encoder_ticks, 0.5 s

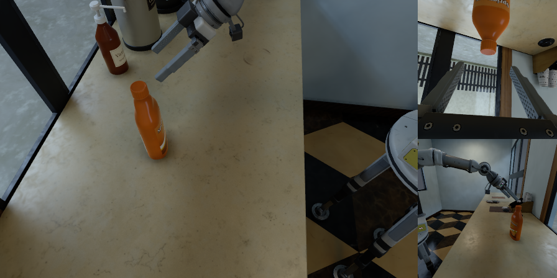R joints -33 44 29 61 -9 31 -14, 508 609 312, 32 69 -65, -91 42 0, 80. Torso joints 304. Camera 47 794 718, 48 -31 -82, -58 -81 -3
1676,2545,2373,2740,1948,2398,1886,80,304

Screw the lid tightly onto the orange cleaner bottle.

done
